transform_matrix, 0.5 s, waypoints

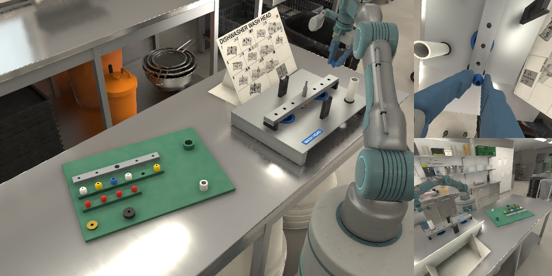R 698 -375 187, 9 4 -100, 94 33 10, 20. Base. Camera -457 710 1041, 70 -32 -64, -42 -91 1
matrix: -0.330 0.940 0.093 0.698 0.944 0.327 0.037 -0.375 0.004 0.100 -0.995 0.187; gripper: 0.020
base: 0.000 0.000 0.000

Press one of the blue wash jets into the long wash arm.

matrix: -0.329 0.939 0.095 0.697 0.944 0.327 0.034 -0.376 0.000 0.101 -0.995 0.148; gripper: 0.000
